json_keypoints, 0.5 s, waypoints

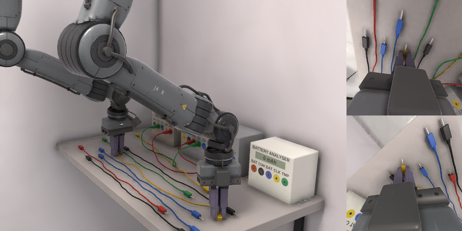R 171 -314 14, -7 -7 -99, -73 68 0, 10. L 310 184 14, 2 10 -100, 98 -21 0, 10. Base. Camera -576 -779 476, 75 61 -25, 63 -78 1
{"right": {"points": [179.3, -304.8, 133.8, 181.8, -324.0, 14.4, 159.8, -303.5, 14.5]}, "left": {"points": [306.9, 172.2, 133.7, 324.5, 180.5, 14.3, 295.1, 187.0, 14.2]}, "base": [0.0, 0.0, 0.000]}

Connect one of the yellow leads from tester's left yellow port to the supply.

{"right": {"points": [221.3, -251.9, 226.3, 220.8, -267.9, 106.9, 205.9, -254.5, 106.9]}, "left": {"points": [313.9, 152.7, 200.7, 326.5, 160.8, 81.2, 307.4, 167.1, 81.3]}, "base": [-0.2, 0.1, 0.000]}
